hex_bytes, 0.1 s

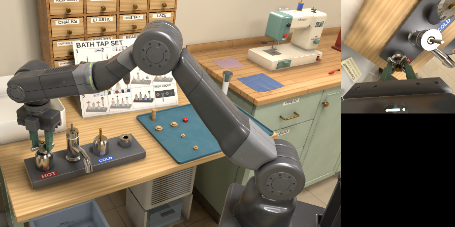R -320 647 851, 0 100 0, 97 0 -24, 33. Camera 760, 5 51 86, 100 -9 0

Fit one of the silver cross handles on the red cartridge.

800800800800800800FFF
